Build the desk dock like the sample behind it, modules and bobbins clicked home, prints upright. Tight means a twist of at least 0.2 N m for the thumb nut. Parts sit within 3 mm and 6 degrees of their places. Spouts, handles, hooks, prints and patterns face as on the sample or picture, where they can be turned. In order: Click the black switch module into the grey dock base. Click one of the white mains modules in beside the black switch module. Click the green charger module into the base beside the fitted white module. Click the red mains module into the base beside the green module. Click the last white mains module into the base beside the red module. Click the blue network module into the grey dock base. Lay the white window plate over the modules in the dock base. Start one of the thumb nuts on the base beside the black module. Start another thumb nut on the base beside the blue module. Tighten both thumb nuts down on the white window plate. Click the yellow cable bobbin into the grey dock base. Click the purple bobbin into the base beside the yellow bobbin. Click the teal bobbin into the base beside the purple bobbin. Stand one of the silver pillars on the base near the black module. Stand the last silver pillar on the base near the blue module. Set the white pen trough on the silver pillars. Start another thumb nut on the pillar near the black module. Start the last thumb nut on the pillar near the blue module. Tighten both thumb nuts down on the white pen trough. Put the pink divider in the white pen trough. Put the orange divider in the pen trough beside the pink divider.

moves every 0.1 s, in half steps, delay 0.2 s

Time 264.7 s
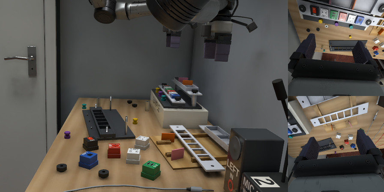C512 R554513468500600500511500401094e515478397 L531509574500600500511500401094e451470589

hold
R500506500 L500506500
R500518500e500518500 L500518500e500518500
R500536500e500536500 L500536500e500536500
R498548500e500546500 L498548500e500546500
R500552500e498546500 L500552500e498546498
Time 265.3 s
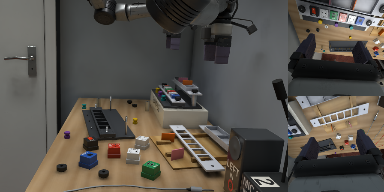C512 R555516468500600500511500401094e515479397 L531512574500600500511500401094e451471589

R500546500e498544500 L500546500e500544500
R500540500e500542500 L500542500e500542500
R500532500e502538500 L500532500e502538502
R500520500e504528501 L500518500e502528502
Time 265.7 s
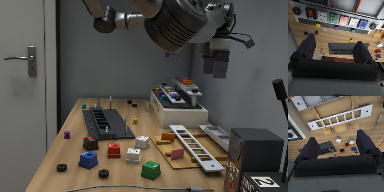C512 R554526468500600500511500401094e514489397 L531522573500600500511500401094e451481589

hold
R502498500
hold
hold
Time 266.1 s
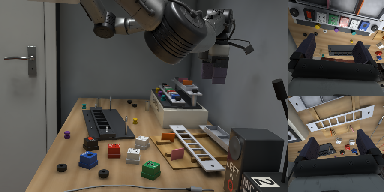C512 R554530468500600500511500401094e515495397 L531526573500600500511500401094e451487589

L500502500
B500500507
B501500522
B502500540
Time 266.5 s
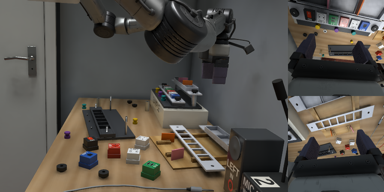C512 R554530468500600500511500401094e515495397 L531526574500600500511500401094e451487589

B503500553
B503500559
B503500558
B502499548
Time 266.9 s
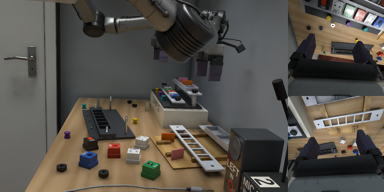C512 R553530484500600500523500403094e521495407 L516525586500600500523500403094e437487591

B501499531
B500500513
hold
hold
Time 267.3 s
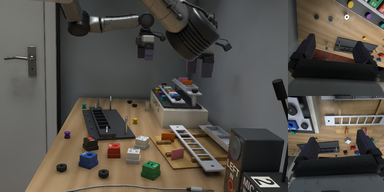C512 R549530499500600500535500406094e528495421 L499526596500600500535500406094e419487591

hold
hold
hold
E490500
E467500
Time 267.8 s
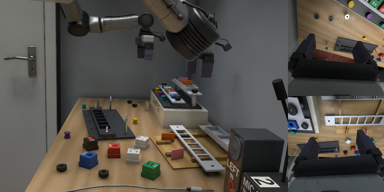C512 R549530499500600500535500406094e528495421 L500526596500600500535500406094e418487591

E440500
E426500
E433500
hold
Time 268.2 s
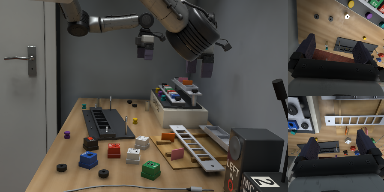C512 R549530499500600500535500406094e528495421 L500526596500600500535500406094e418487591

hold
hold
hold
hold
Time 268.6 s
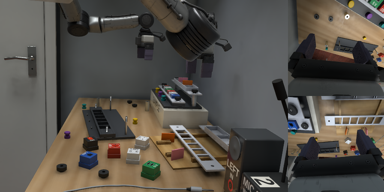C512 R549530499500600500535500406094e528495421 L500526596500600500535500406094e418487591

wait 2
L494506479500502500460
L488514455500506500460
L478526422500516500460
L472534401500530500500
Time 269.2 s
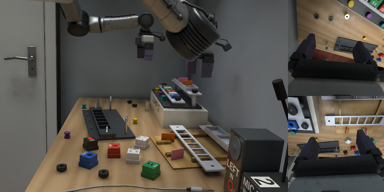C512 R549529499500600500535500406094e528495421 L499526594500600500535500406094e418487591

L467536389500548500464
L467536387500564500500
L469536387498576502500
L469536387498584502500
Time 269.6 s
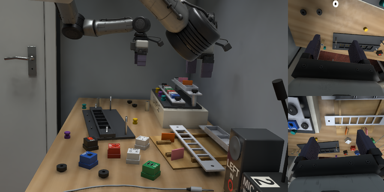C512 R549530499500600500535500406094e528495421 L494532575500600501513501401067e413491588

L469536387498586500500
L467536389500584500500
L469536389500584500500
L469536389500584500500
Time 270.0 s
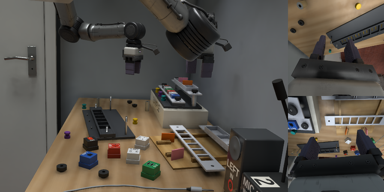C512 R549530499500600500535500406094e528495421 L487540551500600500455500411049e413495585

L469536389498584500500
L469536389500584502500
L469536387500584502500
L469536387500584500500
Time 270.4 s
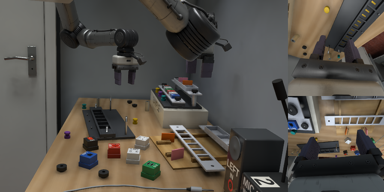C512 R549530499500600500535500406094e528495421 L480548527500600500411500454049e417501580

L468536391498584500500
L468534391498584500500
L469534389500584500500
L467536387500582500500
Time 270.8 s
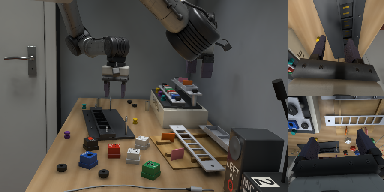C512 R549530499500600500535500406094e528495421 L473556503500600500401500515049e426509570

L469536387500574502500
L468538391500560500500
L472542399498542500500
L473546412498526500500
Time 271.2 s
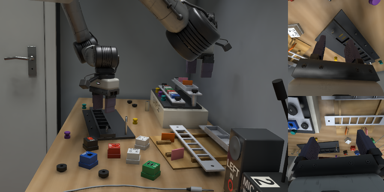C512 R549530499500600500535500406094e528495421 L466563479500600501427499569049e438516555

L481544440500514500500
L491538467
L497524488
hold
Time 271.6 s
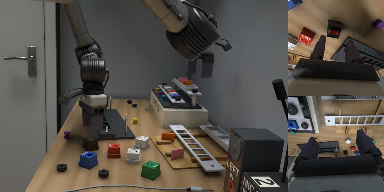C512 R549530499500600500535500406094e528495421 L461573461500600501445500583049e442522540

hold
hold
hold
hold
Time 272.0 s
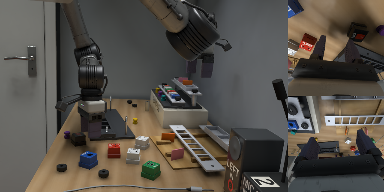C512 R549530499500600500535500406094e528495421 L460576459500600501445500583049e441522538

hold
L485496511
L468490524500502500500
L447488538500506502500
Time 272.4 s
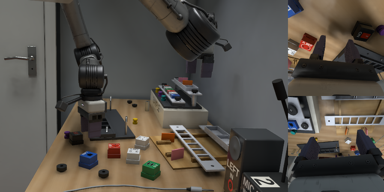C512 R549530499500600500535500406094e528495421 L460576459500600500445500583049e441522538

L438492545500506502500
L449504538500504500500
L466514523
L485512509
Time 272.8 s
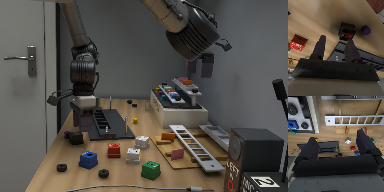C512 R549530499500600500535500406094e528495421 L451574466500600500447500585049e436521546

hold
hold
hold
L502514502
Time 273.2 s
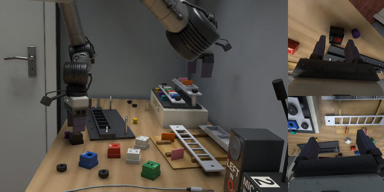C512 R549530499500600500535500406094e528495421 L446576469500600500448500585049e433521549

L502528502
L500536502
L498534500500500500460
L500522498498500500460
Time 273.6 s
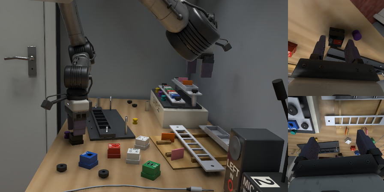C512 R549530499500600500535500406094e528495421 L446580470500600500448500585049e432521549

L500510498498500500460
hold
L500500502500500500460
hold
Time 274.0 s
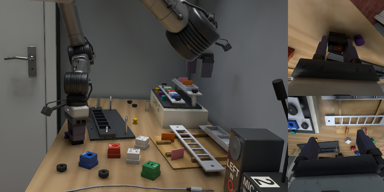C512 R549530499500600500535500406094e528495421 L446584469500600500448500585037e432521548

hold
hold
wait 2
L500480502
L501458508500494500500
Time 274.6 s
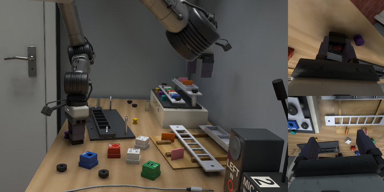C512 R549530499500600500535500406094e528495421 L446584470500600500448500585034e432521548

L501452532500468500500
L502458556502444500500
L501470562502428500500
L502484552500422500500
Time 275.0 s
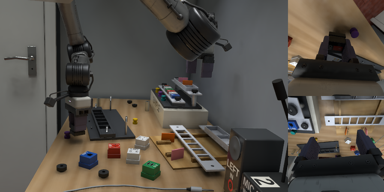C512 R549530499500600500535500406094e528495421 L447576474500600499435500576034e430520552

L503492544500418500500
L503496542500418500500
L503496542500420500500
L503498542500420500500
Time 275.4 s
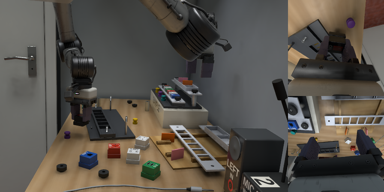C512 R549530499500600500535500406094e528495421 L447572485500600500404500528034e417517559

L501498542502420500500
L501498542502418500500
L503498542500418500500
L503498542500418500500
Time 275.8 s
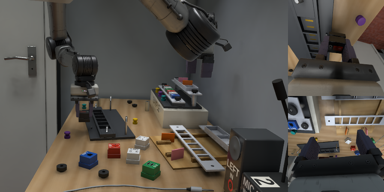C512 R549530499500600500535500406094e528495421 L447572494499600500405499469034e404515562

L503498542500420500500
L501498540500420500500
L503496540502420500500
L503496540502420500500
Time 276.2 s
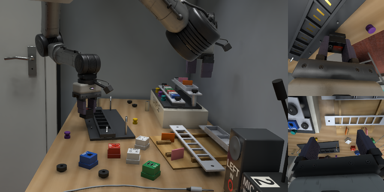C512 R549530499500600500535500406094e528495421 L448571503499600499440499420034e394512562

L503498542500418498500
L501498542500418500500
L501498542502420500500
L503498540502420500500
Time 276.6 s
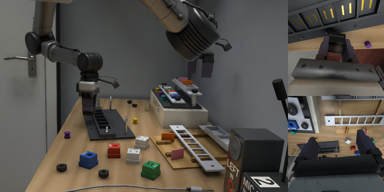C512 R549530499500600500535500406094e528495421 L449571512500600499496499400034e384510560

L503498540500418500500
L503496542500418500500
L501496542500420500500
L501498542502420500500
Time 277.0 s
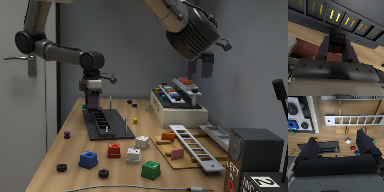C512 R549530499500600500535500406094e528495421 L449570521500600499554500416034e376509555

L503498542502420500500
L503498540502420500500e484510455
L503500544500420500500
L502502550500420500500
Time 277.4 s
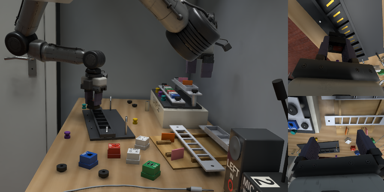C512 R549530499500600500535500406094e528495421 L449569530500600500592500460034e370511546

L503508562500424500500
L505518569502434500500
L504528554502460500500
L501532532502484500500
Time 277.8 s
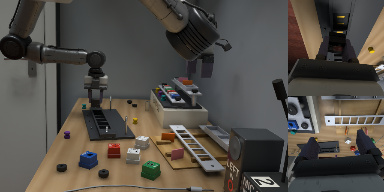C512 R549530499500600500535500406094e528495421 L450571542500600499599500517034e369513536

L501520514
hold
L500500500
hold
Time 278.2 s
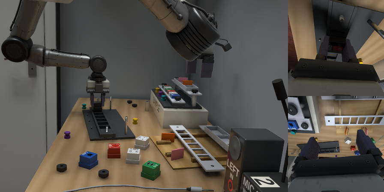C512 R549530499500600500535500406094e528495421 L450576548500600500596500529034e371515533

hold
L500504500
L500508500
L502512500
L502516500
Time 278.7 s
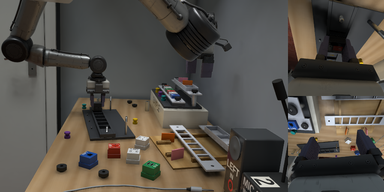C512 R549530499500600500535500406094e528495421 L450576549500600500596500529034e371515533

L500522500
L498526498
L500528500
L500532500
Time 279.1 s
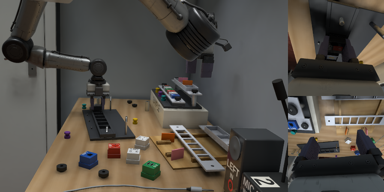C512 R549530499500600500535500406094e528495421 L450580549500600500596500529034e372516533

L500528500e504502502
L500526500
L500518500
L500510500
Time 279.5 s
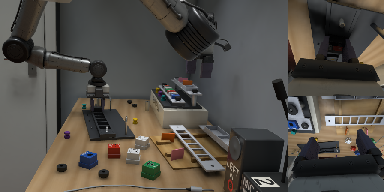C512 R548530499500600500535500406094e528495421 L450581549500600500596500529034e373516533

L500504500
L500502500
L500500500
hold
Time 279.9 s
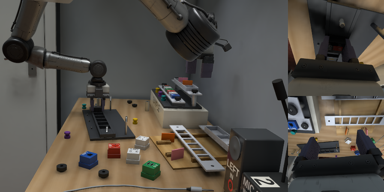C512 R549530499500600500535500406094e528495421 L450581549500600500596500529034e372516533

hold
L500500500500500500510
L500500500500500500508
hold
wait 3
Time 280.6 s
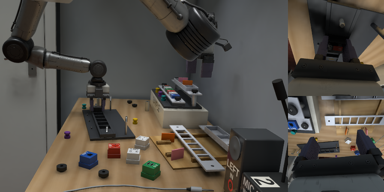C512 R549529499500600500535500406094e528495421 L450581549500600500596500529042e372516533

L500490500
L500472500
L505448492
L514426479500504500500
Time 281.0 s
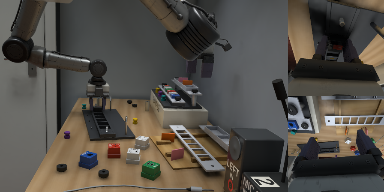C512 R549530499500600500535500406094e528495421 L450579548500600500596500529042e372516533

L528426456500508500500e512506503
L546444429500514500500e533520495
L557468410500522500507e551530484
L564486401498524500500e562534475
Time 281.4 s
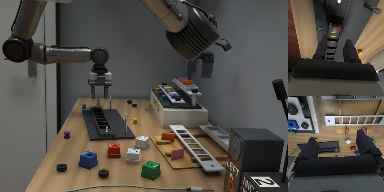C512 R549530499500600500535500406094e528495421 L454565542500600500597500525042e372516534

L562496401498526500500
L562500403500526500500
L562500401500526500500
L564500401498526500500
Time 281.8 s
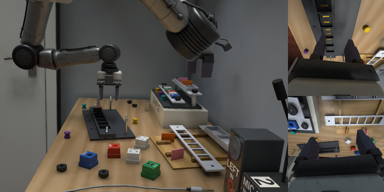C512 R549529499500600500535500406094e528495421 L466562524500600500600500509049e385522529

L562500403498526500500e577520464
L562500403500526500500e577516464
L562500403500526500500e580512458
L562500401498526500500e578508454
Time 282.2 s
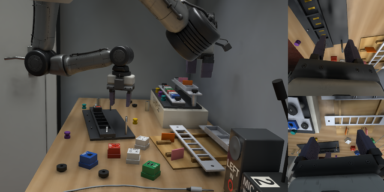C512 R549530499500600500535500406094e528495421 L479562503500600500599500490049e400528521

L560504404498524500500e576502454
L557512408500522500500
L548528420500516498500
L539546437498510498500
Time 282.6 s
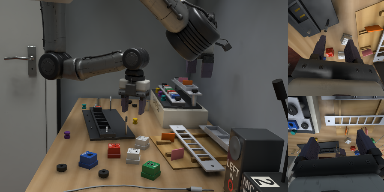C512 R549529499500600500535500406094e528495421 L494563479499600500595501469049e417530511

L525554460498506500500
L512552481
L502536494
L500516500
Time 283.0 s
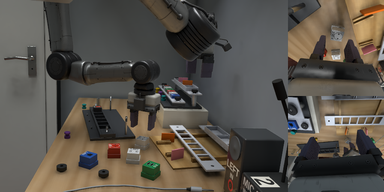C512 R549530499500600500535500406094e528495421 L501572467500600500593500462049e428528503

hold
hold
hold
L498514500
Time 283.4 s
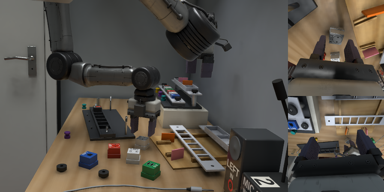C512 R549530499500600500535500406094e528495421 L502576467500600500593500462049e428528502

L500528498
L500536498
L500534500500502500460
L500522500500502500460
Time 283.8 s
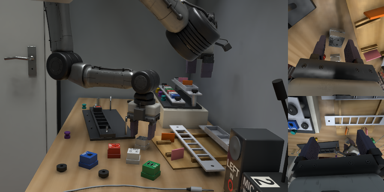C512 R549530499500600500535500406094e528495421 L502580467500600500593500462049e428528502

L500510500500500500460e504502506
hold
hold
hold
